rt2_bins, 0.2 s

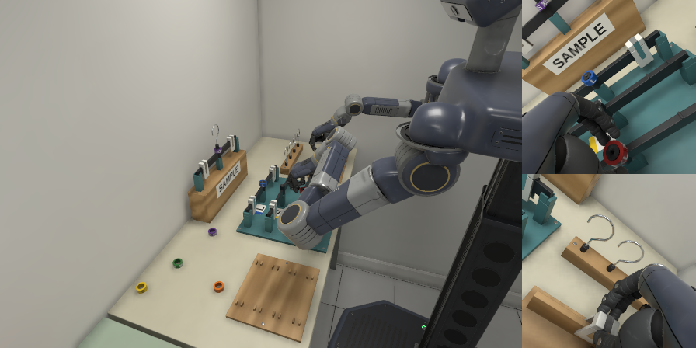R 496 -296 89, 0 0 -100, 98 20 0, 14, tips 15 33 124, 24 61 125, 7 62 125, -10 40 64, -21 39 58. L 428 14 97, 0 -4 -100, -98 -20 1, 31, tips 14 -21 124, 24 -67 126, 6 -67 125, -10 -43 56, -22 -42 51. Base. Camera 66 819 698, 47 -71 -52, -84 -53 -3

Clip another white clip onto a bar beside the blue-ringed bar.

0 128 130 161 128 128 128 254 129 131 127 128 127 128 127 126 127 128 128 127 128 129 127 127 129 143 128 128 128 153 128 126 128 128 128 128 128 128 128 128 128 131 128 128 131 128 128 128
